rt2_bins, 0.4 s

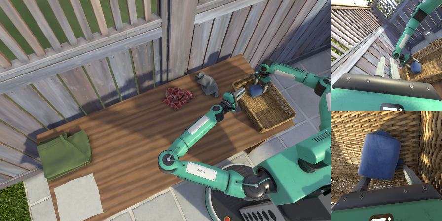R 633 -359 838, -27 1 -96, 96 1 -27, 84. L 529 -3 1200, 29 -96 0, -52 -15 -84, 11. Base. Camera 119 675 2326, 39 -19 -90, -43 -90 1

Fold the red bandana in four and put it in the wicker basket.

0 128 118 132 127 126 128 59 128 128 128 128 128 128 229 128 128 128
